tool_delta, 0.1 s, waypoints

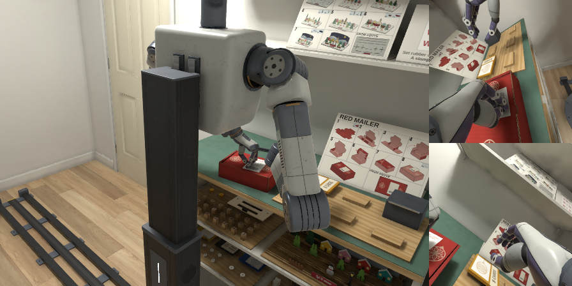R 324 538 1161, 37 74 56, 40 -67 62, 26, tips 21 33 124, 21 74 125, 4 74 125, -13 73 122, -32 91 109. L 163 645 1272, 1 100 0, -98 1 22, 0, tips 14 -52 116, 24 -47 125, 3 -48 124, -12 -51 122, -28 -53 109. Base. Camera 1590, 1 40 92, 100 -4 0

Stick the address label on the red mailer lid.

R500500500499500500504t497491500i500503500m500503500r500504500l502497500 L501502499499500498500t496513504i502494501m500498501r500500500l500499500 B500500500
